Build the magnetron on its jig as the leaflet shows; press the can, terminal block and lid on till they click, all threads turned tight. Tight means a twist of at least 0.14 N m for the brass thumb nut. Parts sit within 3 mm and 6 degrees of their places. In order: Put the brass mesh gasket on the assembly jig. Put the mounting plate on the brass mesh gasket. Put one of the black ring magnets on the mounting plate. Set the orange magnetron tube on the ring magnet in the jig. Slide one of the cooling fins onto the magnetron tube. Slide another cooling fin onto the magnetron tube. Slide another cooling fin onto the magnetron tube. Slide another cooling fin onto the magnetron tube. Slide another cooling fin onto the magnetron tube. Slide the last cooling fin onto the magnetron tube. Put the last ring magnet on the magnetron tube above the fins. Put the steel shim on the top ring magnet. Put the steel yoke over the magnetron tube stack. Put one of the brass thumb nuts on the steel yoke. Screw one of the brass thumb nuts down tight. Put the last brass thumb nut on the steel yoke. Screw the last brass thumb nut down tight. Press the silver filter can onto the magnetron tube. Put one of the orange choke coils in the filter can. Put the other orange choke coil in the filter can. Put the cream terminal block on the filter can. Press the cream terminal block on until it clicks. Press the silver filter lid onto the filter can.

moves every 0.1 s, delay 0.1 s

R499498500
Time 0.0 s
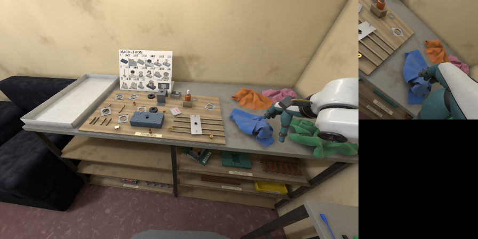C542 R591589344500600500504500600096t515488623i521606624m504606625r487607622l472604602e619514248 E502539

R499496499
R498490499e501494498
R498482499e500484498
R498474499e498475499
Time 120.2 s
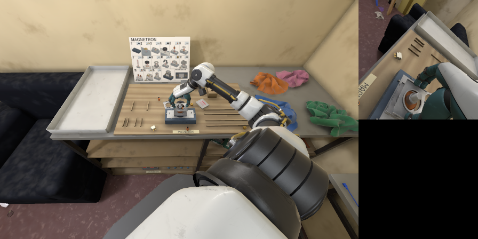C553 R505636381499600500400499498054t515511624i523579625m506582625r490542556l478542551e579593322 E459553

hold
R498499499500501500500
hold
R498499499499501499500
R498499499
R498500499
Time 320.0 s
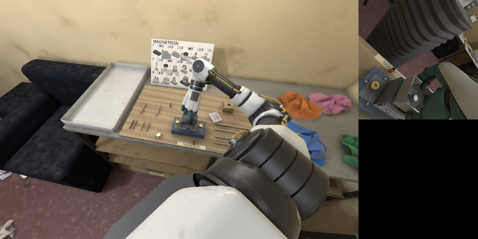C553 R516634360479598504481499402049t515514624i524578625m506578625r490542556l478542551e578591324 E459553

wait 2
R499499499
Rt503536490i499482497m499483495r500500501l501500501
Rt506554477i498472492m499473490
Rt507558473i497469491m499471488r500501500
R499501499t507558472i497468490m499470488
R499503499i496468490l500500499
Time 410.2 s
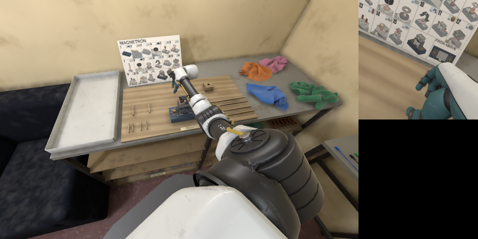C553 R495650431471596494479500598022t515521624i515572625m506543574r490540566l479540559e533604331 E459553

R509500485500493500500
R517501478500489500500
R520500473500486500500
R521500471500485500500
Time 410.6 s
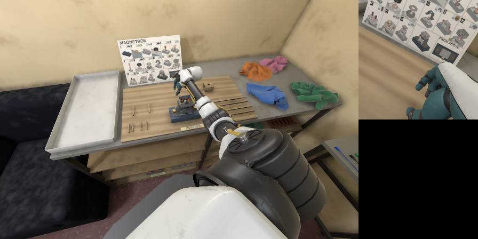C553 R501651423473596490467500594022t515521624i515572625m506543574r490540566l479540559e544607327 E459553

R519501472500486500500
R516502477500488501500
R512503481500490501500
R508505488499494500500
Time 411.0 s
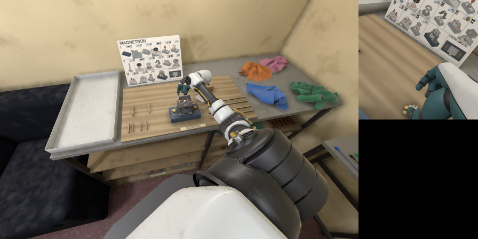C553 R507652414474596486451499587022t515521624i515572625m506543574r490540566l479539559e558606324 E459553

R504507493499497500500
R501506497
hold
R499499499
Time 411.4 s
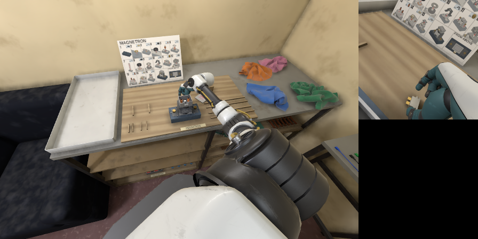C553 R508655413474595485449500586022t515521624i515572625m506543574r490540566l479540559e559607323 E459553

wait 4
R499498499
hold
hold
hold
R500507499501499500500
R500514499
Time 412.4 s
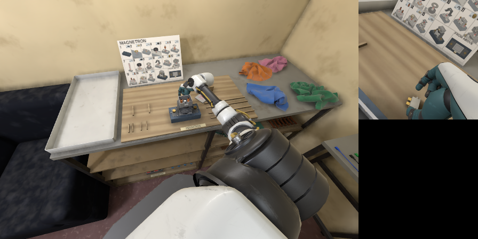C553 R508655413475595485449500586022t515521624i515572625m506543574r490540566l479539559e558607323 E459553

R500516499
R500511500
R499506499
hold
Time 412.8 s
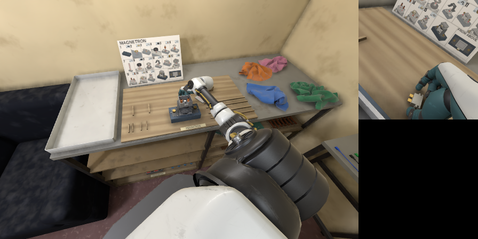C553 R508661413475596485448500586022t515521624i515572625m506543574r490540566l479539559e556608323 E459553

hold
Rt500505500i500495500
hold
Ri500495500
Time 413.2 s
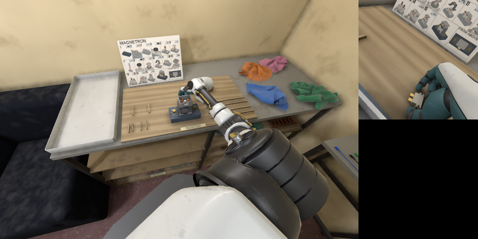C553 R508661413475596485448500586019t515522625i515569625m506543574r490540566l479540559e555608323 E459553

Rt500506500i500495500
Ri500495500
Rt500506500i500495500
Rt500508499i500495500
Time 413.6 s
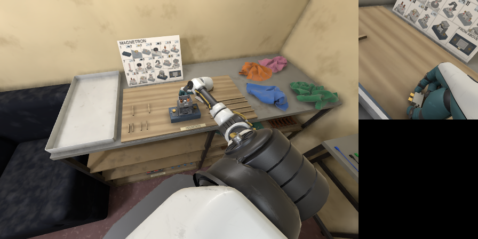C553 R508661413475596485448500586015t515524625i516564626m506543574r490540566l479539559e555608323 E459553

Rt500508499i500495500
Rt499508499i500494500
Rt499504500i500494500
Rt501515496i502487495m500500499r500501498l500500499
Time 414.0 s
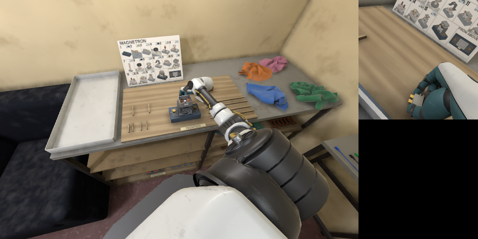C553 R508661413475596485448500586010t515527625i515560626m506543574r490540566l479540559e555608323 E459553

Rt503528490i505475488m500500497r500500497l500500497
Rt504539482i507467481
R500497499i507469483m500500497r500500497
R500494499t504539483i507467482m500500497r500500497l501501498
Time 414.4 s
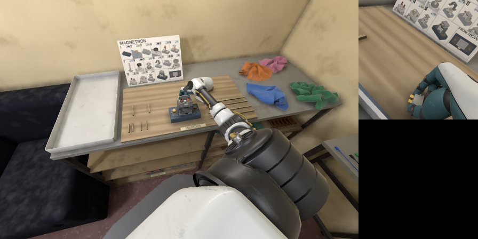C553 R508661413475596485448500586007t515529624i516558625m506544571r490540563l479540556e556608323 E459553

R500487499t503534485i506469484m500500497l501501498
R499479499t503526490i505476489m500500497r500500497l501501498
R499467499t502518495i503484494m500500497l500500498
R500455499m500500497r500501497l500500498
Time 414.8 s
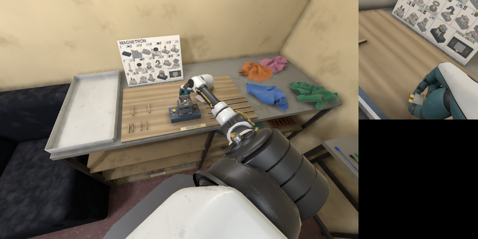C553 R508654413475596485448500586007t515529624i516559625m506544567r490540560l479541554e559606323 E459553

R500446498m500500497l500500498
R500442498t503521494i503481493m500500497r500501497l500501498
R500440496500498500500t503525492i503478491
R500441494500495500500t504528489i504475488m500501498r500501498
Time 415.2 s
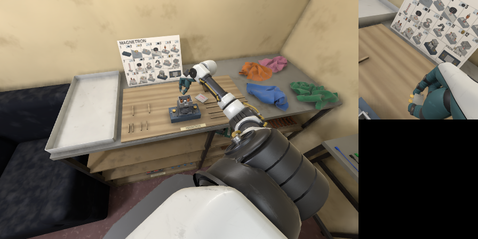C553 R508633413475596485448499585007t515529625i518559626m506544564r490541557l478541552e566599327 E459553

R501454489500488500500t504530488i504471485
R501470484499483500500t505533486i504467483r499502499
R502486481499480500500t505536484i507465481
R502495480500479500500t505534485i507468483
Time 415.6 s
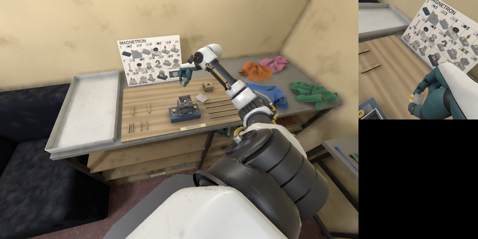C553 R509619407479596480432500573007t515530625i516559626m506545563r490543556l478542551e572590330 E459553

R502500480500479500500t504530488i505471486l500500499
R502500481500480500500t503522493i504478491m500501499r500501499l500501499
R502499481500480500500t503517494i503482493
R502499480500479500500
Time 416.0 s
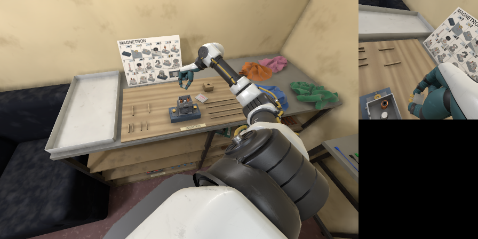C553 R510620400485596475414500551008t516529625i516559626m506546562r490543555l478542550e574588330 E459553

R502499480499479500500i503482493
R502500480499480500500
R501500480500480500500
R501500480500480500500
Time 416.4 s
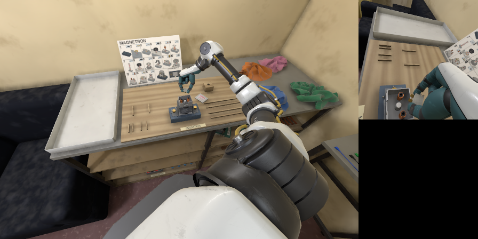C553 R511620392493596472403500525009t516529624i516559626m507546562r490544555l478543550e573587331 E459553

R502499480500479500500
R502499480499480500500
R502500481500481500500
R501500481500481500500
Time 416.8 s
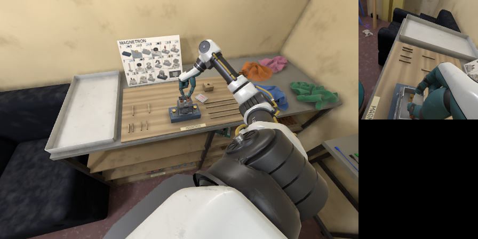C553 R512621385500596471400500497009t517529624i516559626m507546562r490544555l478543550e570589332 E459553

R501500483500483500500t501518495m500499501
R501500486499487500500
R501504491500492500500
R500508494500495500500
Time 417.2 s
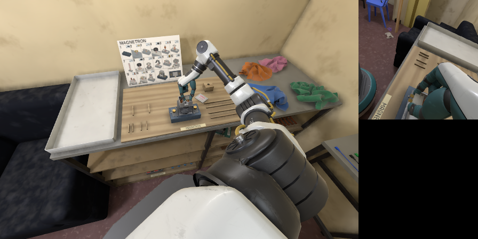C553 R513622380506596471402499479008t516529624i516559626m507545563r490544555l478543550e568590332 E459553

R500507496
R499503498
hold
hold
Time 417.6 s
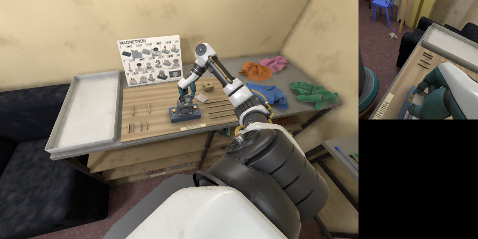C553 R513624379506596471403499477008t516529625i516559626m507545563r490544555l478543550e567592331 E459553

R500498499
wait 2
R499498498501501500500
hold
R499499497
R500499497501500500500
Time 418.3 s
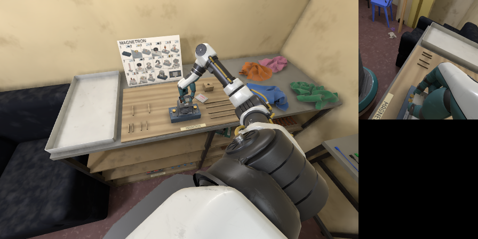C553 R513624379506596472403499478008t516529625i516559626m507545563r490544555l478543550e568591331 E459553

R500499498502500500500
R499499498
R499499498501501501500
Rt500518494
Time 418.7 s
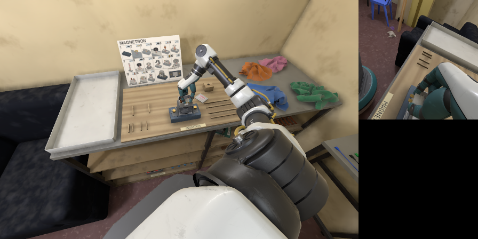C553 R513625379506596474403500478008t516529625i516559626m507545563r490544555l478543550e570591330 E459553

R500501499
R499504499
R499504499
R499502499
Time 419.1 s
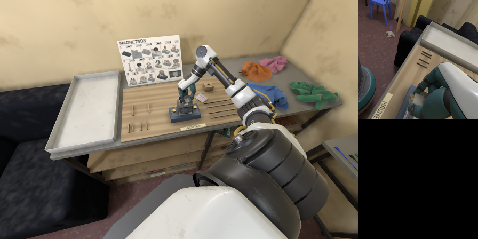C553 R513626379505596474402499478008t515529624i516559626m507545563r490544555l478543550e570592330 E459553

hold
R499499498
R500499498
hold
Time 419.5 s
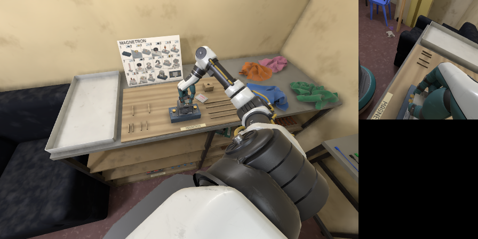C553 R513627379505596474402499478008t515529624i516559626m507545563r490544555l478543550e570592330 E459553

hold
R500499499
R500500500
hold
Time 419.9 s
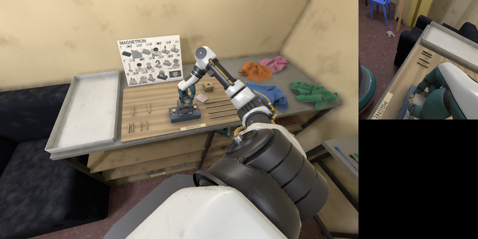C553 R513627379505596474402499478008t515529624i516559626m507545563r490544555l478543550e570592330 E459553

Rt502520494i504480492r500500501
R499500499t502523493i504477490l500499501
R499501499t503527491i505473488
R499500498t503530489i503470485
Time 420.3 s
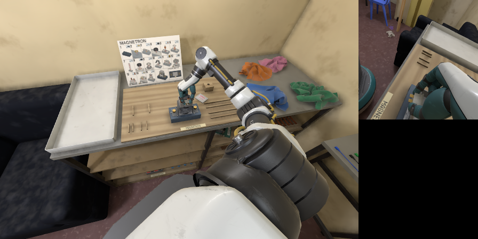C553 R513627379505596474402499478008t516529624i519559626m507545563r490543556l478542551e570592330 E459553

Rt503533486i504467482
Rt503536484i507464480
hold
R500499499
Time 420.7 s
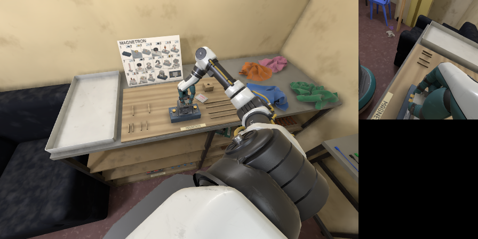C553 R513627379505596474402499478007t516530624i516559626m507545563r490543556l478542551e570592330 E459553

R500494499
R499489499
R499489499t504532486i506467482r500500499
Rt504525491i505474488m500501499l501501499
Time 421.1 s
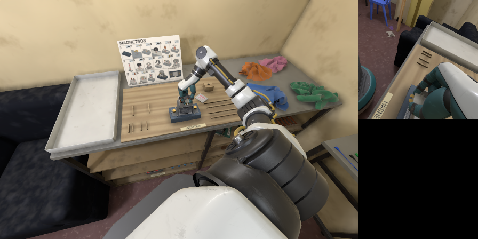C553 R513625379505596474402499478007t515530624i516559626m507545563r490543556l478542551e570591330 E459553

Rt503516495i503482493
hold
hold
R500498500497500499500t501517495m500499501
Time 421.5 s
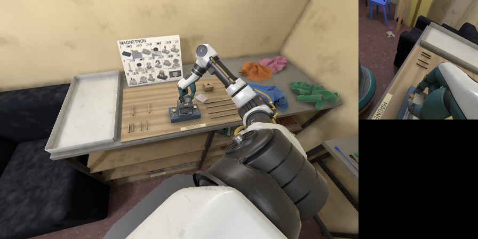C553 R513624379505596474402499478008t516529624i517559626m507546562r490543555l478542550e571591330 E459553

R500498500493500499500
R499498501491501499500
R499499500491501500500
R500499500493500500500
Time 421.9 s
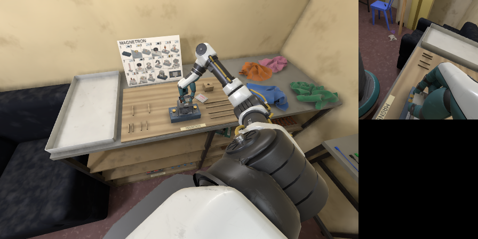C553 R513624379505594465402498479008t516529624i517559626m507545563r490543555l478542550e565592332 E459553

R500498499494500500500
R500498499497500499500
hold
hold
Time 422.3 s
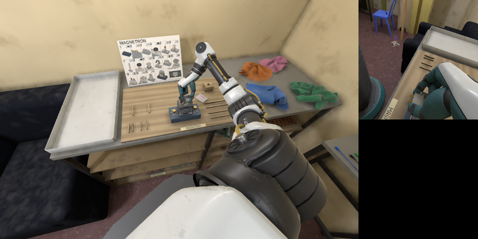C553 R513624379506591459402497480008t516529624i517559626m507545563r490543555l478542550e562593333 E459553

hold
Rt503518495l500499501
hold
R499499498501501499500
hold
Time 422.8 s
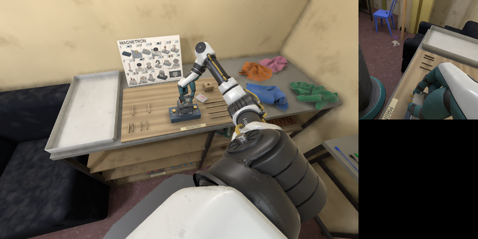C553 R513624379506591459402497480008t516529625i517559626m507545563r490543555l478542551e562593333 E459553

R500500498
R500501498
R500503498501501500500
R499505499
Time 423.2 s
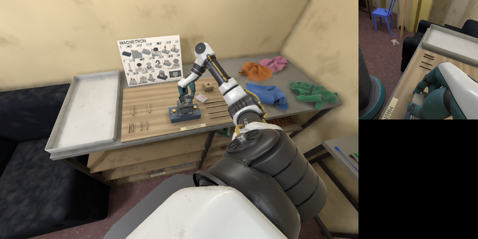C553 R513625379506591460402498480008t516529625i517559626m507545563r490543555l478542551e563593333 E459553

R499504499
hold
R499500498
Rt502522493i503479491
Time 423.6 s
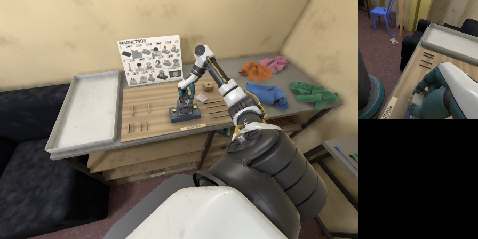C553 R513627379506592460402498481008t517529625i517559626m507545563r490543555l478542551e563594332 E459553

R500500498t503525492i504475489
Rt503529489i503472486
R500499499t504532487i502469483
R500500500t505535485i507467482
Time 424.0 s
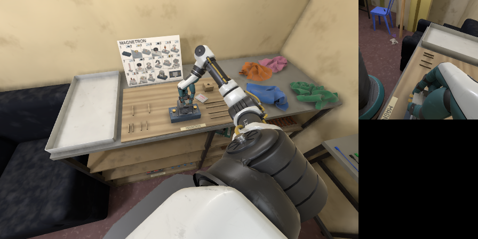C553 R513627379506592460402498481008t517529625i516559625m507545563r490543555l478542551e563594332 E459553

Rt504536484i507465480
R499500499
hold
R500500499
